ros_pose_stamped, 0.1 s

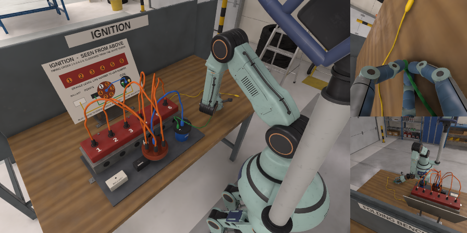R 372 -330 857, 14 -86 -48, -8 48 -88, 6, tips 0 -15 148, 7 4 147, -8 5 147. Base. Camera 32 579 1621, 43 -58 -69, -80 -60 1
pose: {position: {x: 0.3719, y: -0.3296, z: 0.8574}, orientation: {x: -0.073, y: 0.858, z: -0.507, w: 0.041}}
gripper: {position: 0.0059}
thumb: {thumb_x: 0.0000, thumb_y: -0.0153, thumb_z: 0.1481}
index: {index_x: 0.0073, index_y: 0.0036, index_z: 0.1467}
middle: {middle_x: -0.0077, middle_y: 0.0051, middle_z: 0.1473}
base: {forward: 0.0000, left: 0.0000, turn_left: 0.000}

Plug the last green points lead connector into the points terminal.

gripper: {position: 0.0003}
thumb: {thumb_x: 0.0000, thumb_y: -0.0063, thumb_z: 0.1461}
index: {index_x: 0.0063, index_y: 0.0036, index_z: 0.1466}
middle: {middle_x: -0.0057, middle_y: 0.0021, middle_z: 0.1453}
base: {forward: 0.0000, left: 0.0001, turn_left: 0.000}
